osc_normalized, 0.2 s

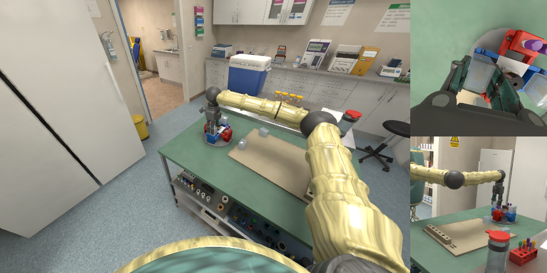R 819 -206 120, -1 -1 -100, 71 -70 0, 42. Base. Head -12 40. Camera 134 -18 648, 75 -15 -64, -20 -98 0

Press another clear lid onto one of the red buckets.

[0.001, -0.001, -0.002, 0.000, 0.000, 0.000, 0.04, 0.000, 0.000, 0.000, 0.000, 0.000]
